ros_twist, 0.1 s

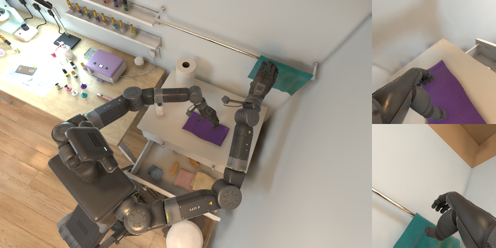R 777 -184 755, 88 29 -37, 35 12 93, 48, tips 15 15 124, 21 79 125, 4 78 125, -12 79 121, -28 81 109. L 596 -104 367, -9 -2 -100, -28 96 1, 80, tips 15 1 124, 21 -94 125, 4 -94 125, -13 -95 122, -27 -93 108. Base. Camera 148 -302 1397, 33 25 -91, 69 -73 5

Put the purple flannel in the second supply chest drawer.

right_twist: {linear: {x: 0.002, y: 0.000, z: 0.007}, angular: {x: 0.03, y: -0.04, z: 0.02}}
right_gripper: {position: 0.048}
right_thumb: {thumb_x: 0.000, thumb_y: 0.000, thumb_z: 0.000}
right_index: {index_x: 0.000, index_y: 0.000, index_z: 0.000}
right_middle: {middle_x: 0.000, middle_y: 0.000, middle_z: 0.000}
right_ring: {ring_x: 0.000, ring_y: 0.000, ring_z: 0.000}
right_little: {little_x: 0.000, little_y: 0.000, little_z: 0.000}
left_twist: {linear: {x: 0.001, y: -0.001, z: -0.003}, angular: {x: 0.00, y: 0.00, z: 0.00}}
left_gripper: {position: 0.080}
left_thumb: {thumb_x: 0.000, thumb_y: 0.000, thumb_z: 0.000}
left_index: {index_x: 0.000, index_y: 0.000, index_z: 0.000}
left_middle: {middle_x: 0.000, middle_y: 0.000, middle_z: 0.000}
left_ring: {ring_x: 0.000, ring_y: 0.000, ring_z: 0.000}
left_little: {little_x: 0.000, little_y: 0.000, little_z: 0.000}
cmd_vel: {linear: {x: 0.000, y: 0.000}, angular: {z: 0.00}}
